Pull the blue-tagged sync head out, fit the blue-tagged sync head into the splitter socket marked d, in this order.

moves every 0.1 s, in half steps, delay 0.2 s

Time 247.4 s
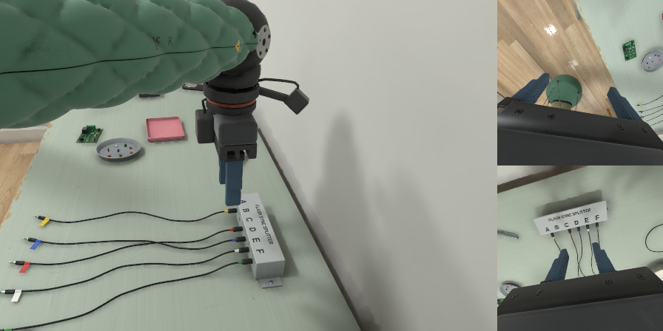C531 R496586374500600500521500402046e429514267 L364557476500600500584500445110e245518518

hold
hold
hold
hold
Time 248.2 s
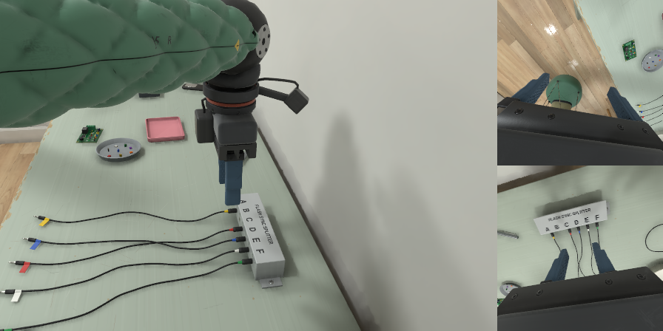C531 R496585374500600500521500402046e429514267 L363556476500600500584500445110e245518518

done
